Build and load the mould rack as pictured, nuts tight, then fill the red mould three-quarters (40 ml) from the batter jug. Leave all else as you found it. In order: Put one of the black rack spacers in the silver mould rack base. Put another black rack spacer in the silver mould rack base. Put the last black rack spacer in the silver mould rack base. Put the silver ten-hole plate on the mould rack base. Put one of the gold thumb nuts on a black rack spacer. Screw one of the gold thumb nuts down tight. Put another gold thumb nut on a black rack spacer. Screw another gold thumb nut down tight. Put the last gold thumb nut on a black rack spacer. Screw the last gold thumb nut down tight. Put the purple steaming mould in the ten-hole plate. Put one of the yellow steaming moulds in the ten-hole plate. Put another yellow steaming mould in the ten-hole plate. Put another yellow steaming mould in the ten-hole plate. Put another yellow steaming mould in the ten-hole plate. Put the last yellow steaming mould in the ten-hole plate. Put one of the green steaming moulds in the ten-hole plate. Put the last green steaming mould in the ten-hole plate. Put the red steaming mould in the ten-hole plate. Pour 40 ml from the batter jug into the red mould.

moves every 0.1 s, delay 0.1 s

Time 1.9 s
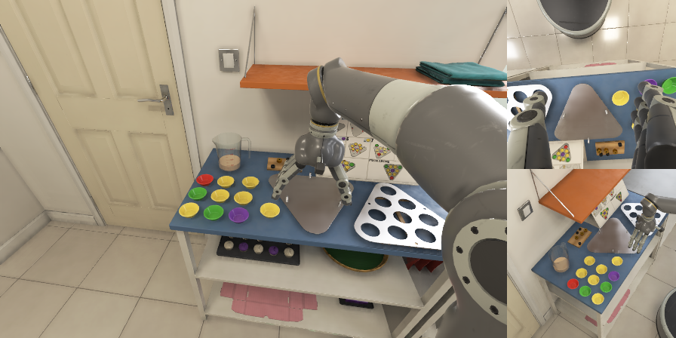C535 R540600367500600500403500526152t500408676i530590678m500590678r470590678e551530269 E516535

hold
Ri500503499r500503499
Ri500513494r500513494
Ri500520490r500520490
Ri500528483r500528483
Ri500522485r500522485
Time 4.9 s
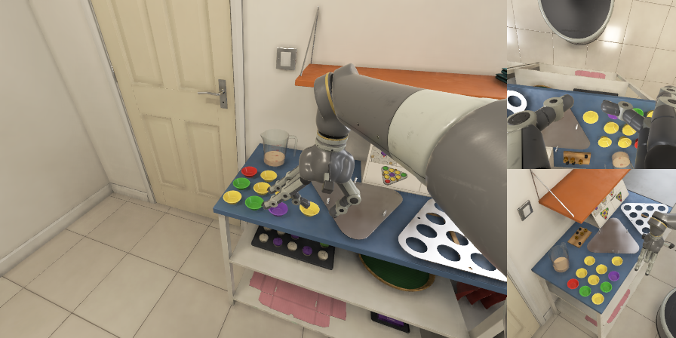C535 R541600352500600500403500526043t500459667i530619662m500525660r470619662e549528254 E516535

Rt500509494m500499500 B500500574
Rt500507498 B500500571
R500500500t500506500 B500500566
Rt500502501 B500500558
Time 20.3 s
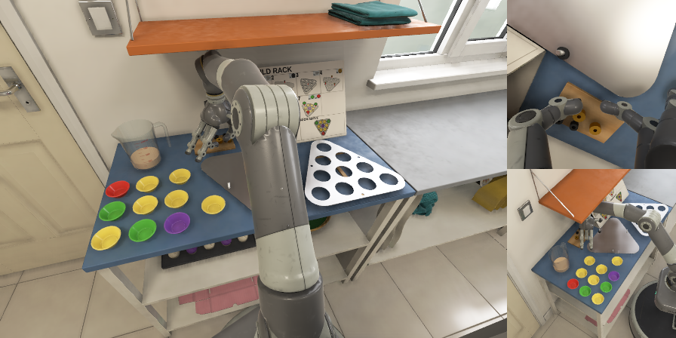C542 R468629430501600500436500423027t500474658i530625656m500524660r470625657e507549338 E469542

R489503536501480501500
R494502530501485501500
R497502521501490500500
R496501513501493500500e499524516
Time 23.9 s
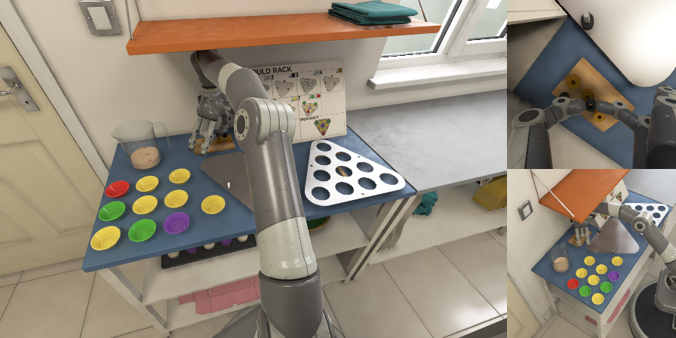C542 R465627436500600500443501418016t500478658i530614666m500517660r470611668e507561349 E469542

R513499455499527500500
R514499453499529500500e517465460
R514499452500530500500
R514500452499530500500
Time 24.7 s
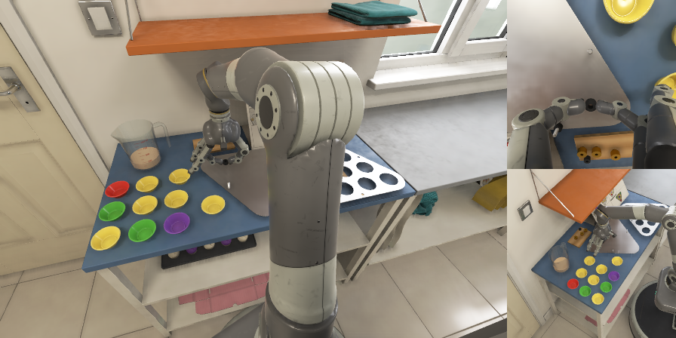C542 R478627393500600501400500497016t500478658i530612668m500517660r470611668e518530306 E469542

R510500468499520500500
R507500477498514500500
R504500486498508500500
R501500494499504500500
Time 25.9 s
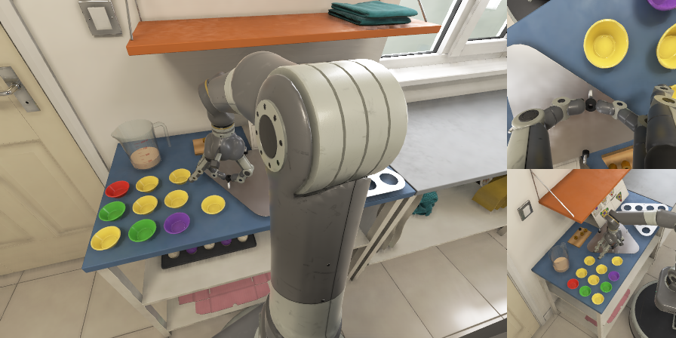C542 R481628378500600500402500522016t500478658i530612668m500517660r470611668e518526292 E469542

R500505498
R500505500
R500508500
R499510500
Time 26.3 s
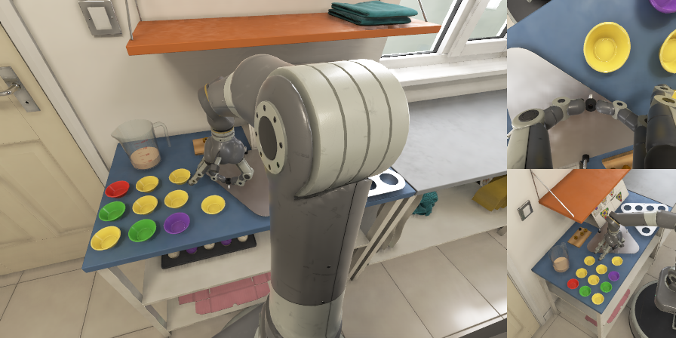C542 R481630377500600500402500522016t500478658i530612668m500517660r470611668e517526292 E469542

R500512500
R500512500
R500507500
Ri500504497
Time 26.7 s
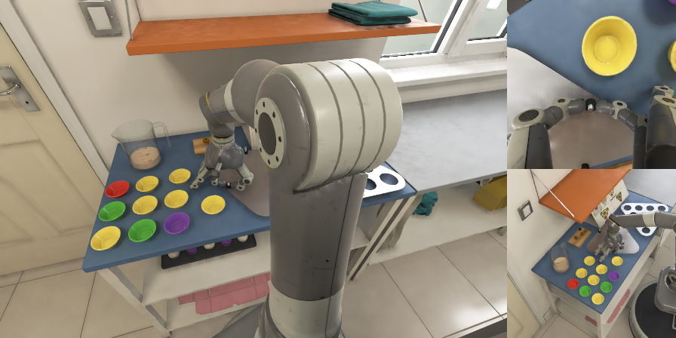C542 R481635377500600500402500522016t500478658i530612668m500517660r470611668e517527295 E469542

Rt500501500i500501499m500499500
Rt500499500i500501500m500501500
Rt500498500m500502500
Rt500496500m500504500
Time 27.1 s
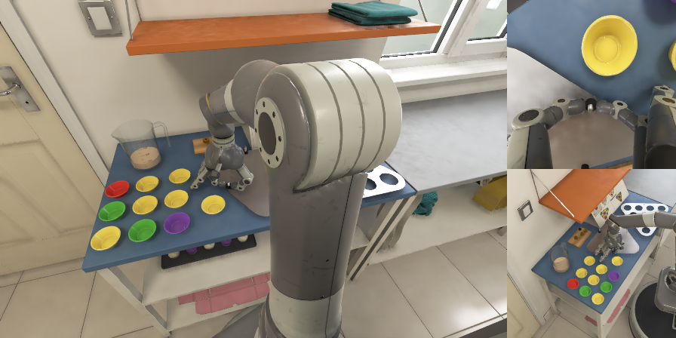C542 R481635377500600500402500522017t500478658i530611668m500518660r470611668e517527294 E469542

Rt500495500i500500501m500505500
Ri500506495m500506500r500507495
Ri500509493r500510492
Ri500509492r500511491
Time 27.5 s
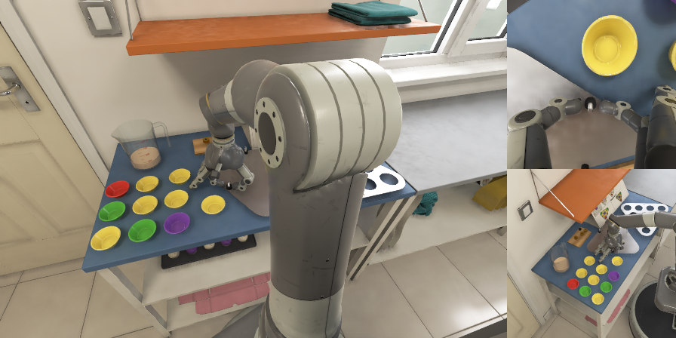C542 R481635377500600500402500522028t500473658i530614666m500524660r470616664e517527294 E469542

Ri500509492r500508494
R500498500t500501500i500505496m500499500r500505496
R500490500i500503497
R500482502500499500500i500504497r500501499
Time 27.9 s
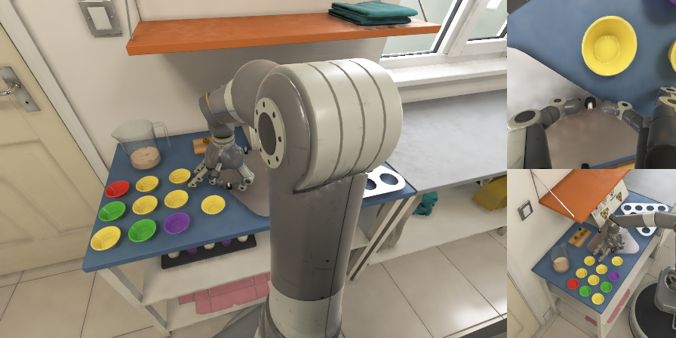C542 R481634377500600500402500521028t500473658i530619662m500525660r470624658e517527294 E469542

R499481511500496500500i500505496
R497485523500493500500i500505496
R495491536500489500500i500505496
R494495545500486500500
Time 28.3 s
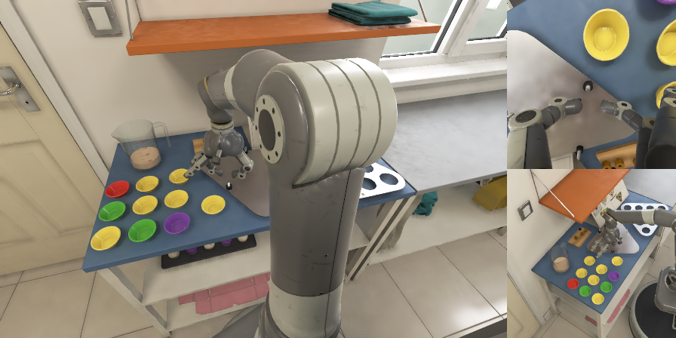C542 R480626387500600500401500511027t500474658i530623659m500524660r470624657e517528300 E469542

R493499549500488500500
R493501549500491500500i500501499
R494502549501495500500
R494504549501498500500
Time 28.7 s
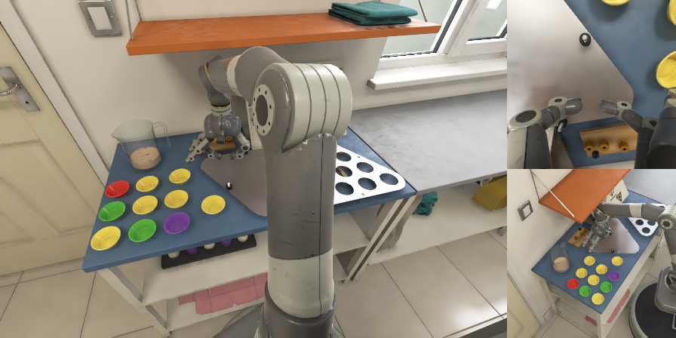C542 R477626406500600499400500497027t500474658i530624657m500524660r470624657e517534316 E469542

R493504548
R493505549
R493504549
R494505548
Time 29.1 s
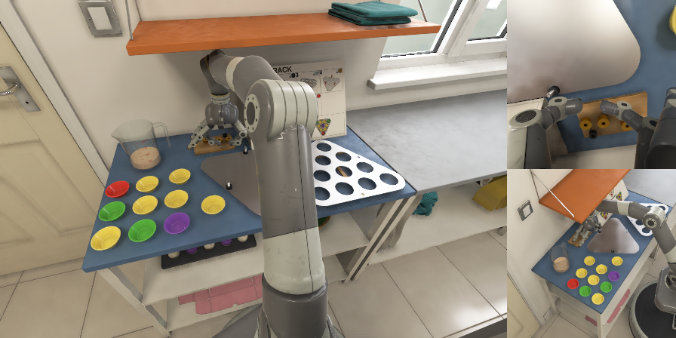C542 R474628427500600499400500496027t500474658i530624657m500524660r470624657e513546335 E469542

R494504542
R495503536
R496502531
R497502525
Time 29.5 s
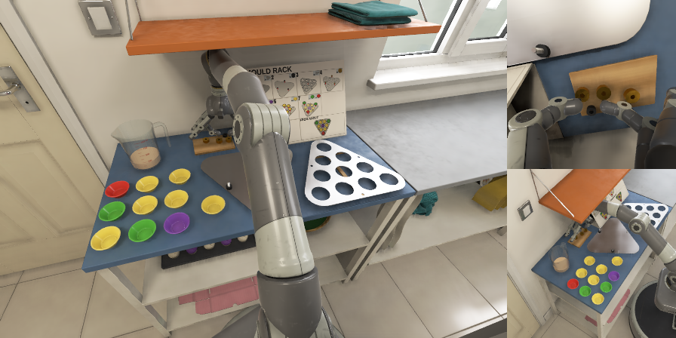C542 R471630446500600499400500496027t500474658i530624657m500524660r470624657e504569354 E469542

R497502518
R498500509
hold
hold
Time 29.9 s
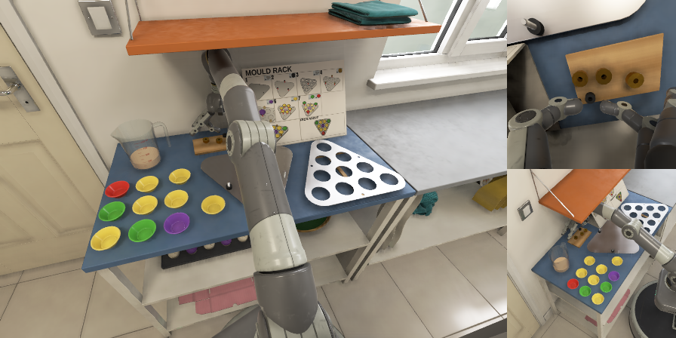C542 R470630451500600500400500496027t500474658i530624657m500524660r470624657e500578359 E469542

hold
R501506501
R501512501
R500514500
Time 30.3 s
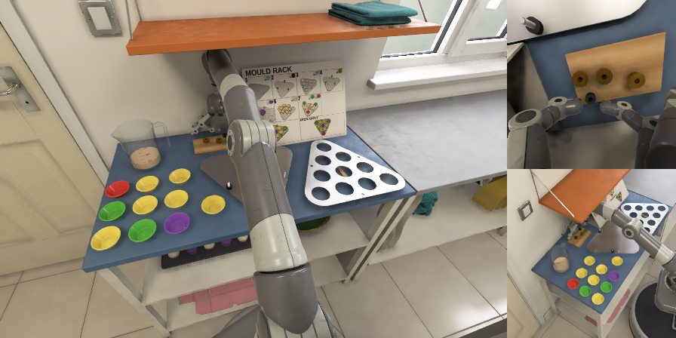C542 R470632451500600500400500496027t500474658i530624657m500524660r470624657e500578359 E469542

R499512499
hold
R500502500
hold
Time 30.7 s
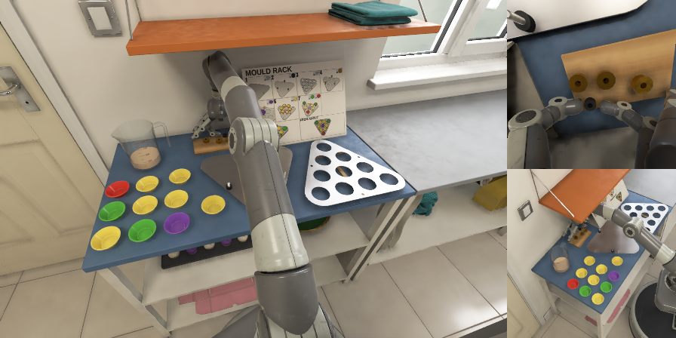C542 R470636451500600500400500496027t500474658i530624657m500524660r470624657e502576358 E469542

hold
Rt500504500m500496500
Rt500505500m500495500
hold
Rt500503500m500495500
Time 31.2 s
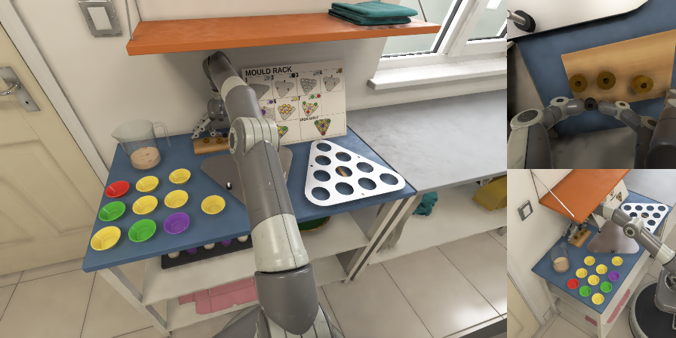C542 R470636451500600500400500496019t500477657i530624657m500520660r470624657e502576358 E469542

Rt500503500m500496500
Rt500499500m500500501
Rt500500499i500498502m500498499r500498502
Ri500495504r500493506
R500500501t500502500i500494505m500497499
R501495501i500495504r500494505
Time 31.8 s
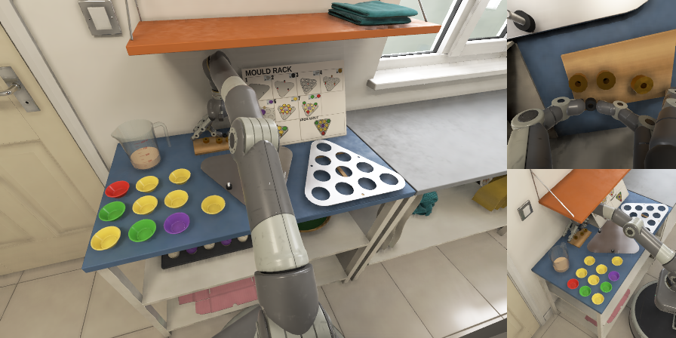C542 R470636451500600500400500496017t500478657i530623659m500518659r470622659e502576358 E469542

R500489500i500493505r500495504
R500485499i500493505r500495503
R500485497t500502499i500494504
R501487492i500496503m500497499r500497502
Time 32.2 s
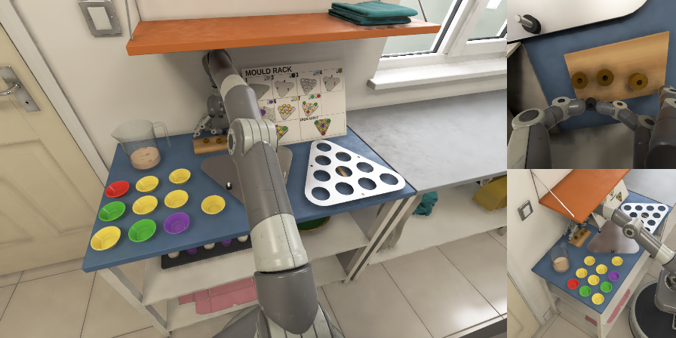C542 R470632451500600500400500496016t500478658i530615665m500517660r470615665e501577358 E469542

R502488485r500498502
R503491477
R504494471e519460475
R507495468e521462472
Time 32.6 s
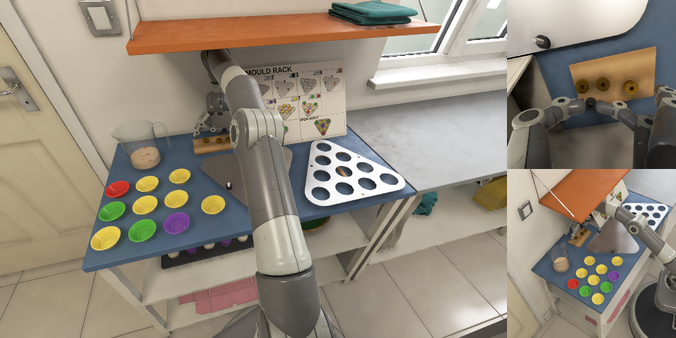C542 R471627443500600500400500496015t500478658i530611668m500517660r470612667e507561349 E469542

R516495464r500500499
R525496461
R534497465r500500499
R540499470499501500500
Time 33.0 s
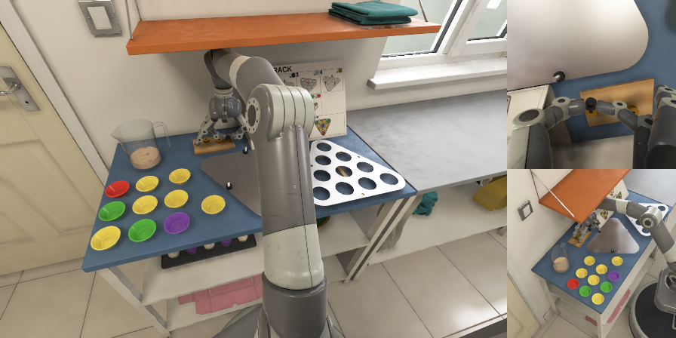C542 R480625428500600501400500496015t500478658i530611668m500517660r470611667e517545334 E469542

R543500473
R544499474
R544499474
R543500474
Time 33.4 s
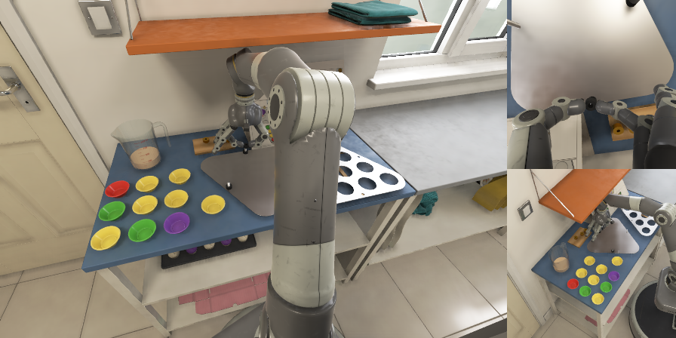C542 R499625416500600501400500497015t500478658i530611668m500517660r470611667e524536320 E469542

R542500473
R541502471
R538503470
R532504471
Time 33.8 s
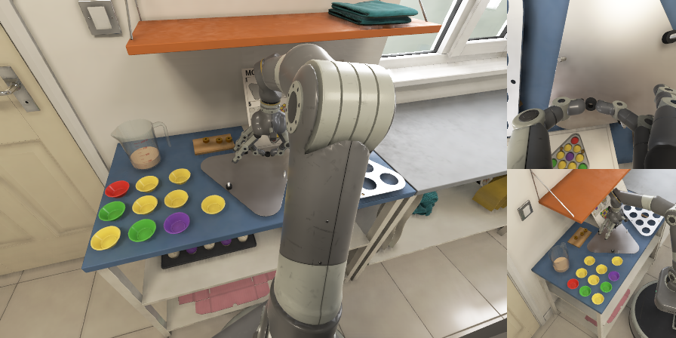C542 R517626404500600501400500497015t500478658i530611668m500517660r470611667e527530307 E469542

R523504477
R515503485
R507502493
hold
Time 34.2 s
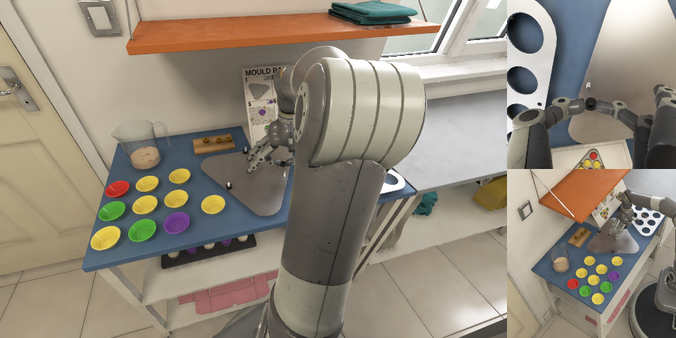C542 R527627395500600500400500497015t500478658i530611668m500517660r470611667e527528301 E469542

R500500500
hold
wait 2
R500499500
Re501505499
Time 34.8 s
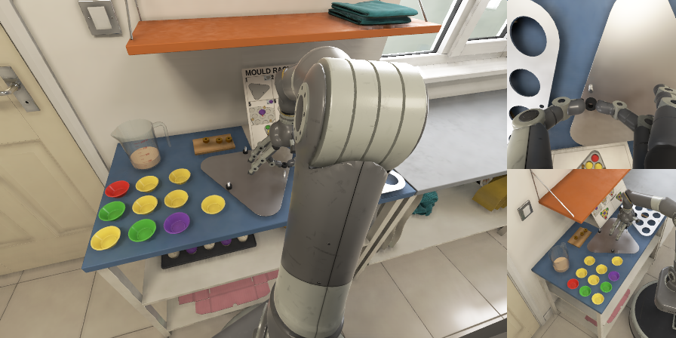C542 R527627395500600500400500497015t500478658i530611668m500517660r470611667e527528301 E469542

Re500510497
Re499511497
R500500500e499509498
hold
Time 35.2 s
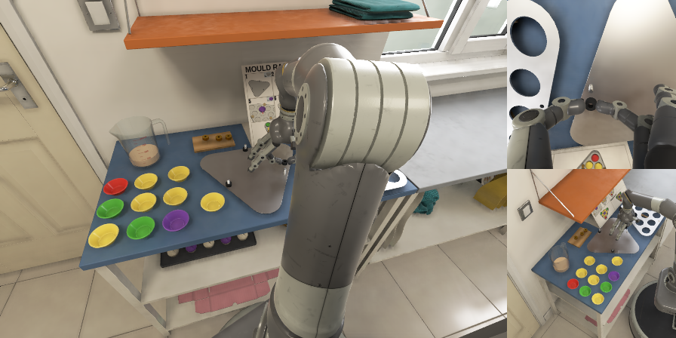C542 R527624395500600500400500497015t500478658i530611668m500517660r470611667e527528300 E469542

hold
hold
hold
hold
R500501494
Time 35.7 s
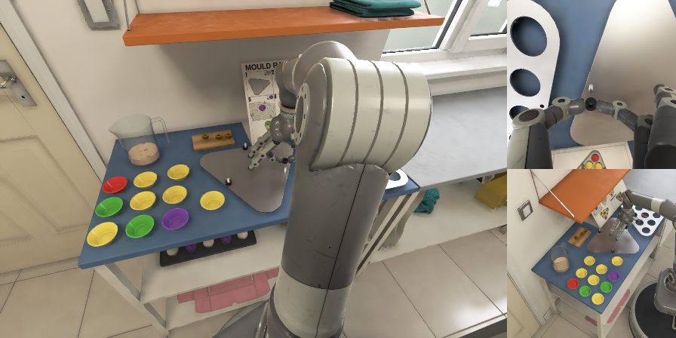C542 R527622395500600500400500497015t500478658i530611668m500517660r470611667e527528299 E469542

R500502488
R500502489
R500503494
R500504497
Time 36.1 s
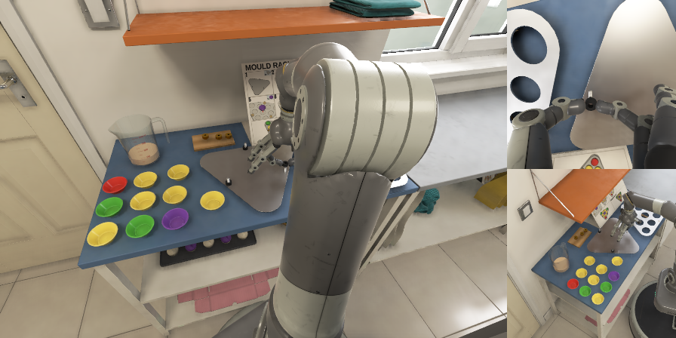C542 R527623392500600500400500497015t500478658i530611668m500517660r470611667e526527296 E469542

R500505499
R500506500
R500507500
R500508500
